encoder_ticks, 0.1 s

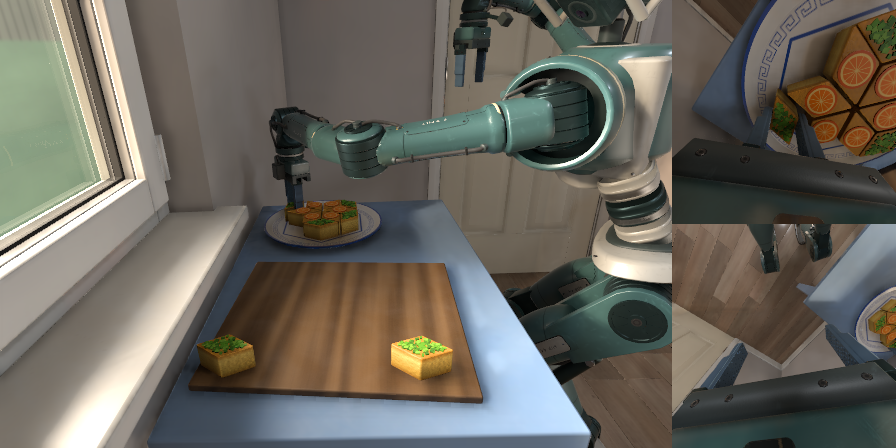R joints 134 34 -96 108 -49 97 -105, 336 -105 1068, 0 0 -100, 0 100 0, 110. L joints 78 35 -72 59 76 -93 91, 596 298 799, 1 0 -100, -93 36 -1, 33. Torso joints 267. Base. Camera -118 964 1163, 60 -69 -40, -77 -64 -5
3574,2437,957,3280,1486,3150,850,110,2934,2448,1224,2719,2915,986,3083,33,267,0,0,2048

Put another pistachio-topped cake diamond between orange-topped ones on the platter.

3574,2437,957,3280,1486,3150,850,110,2933,2448,1224,2719,2915,987,3083,46,267,0,0,2048
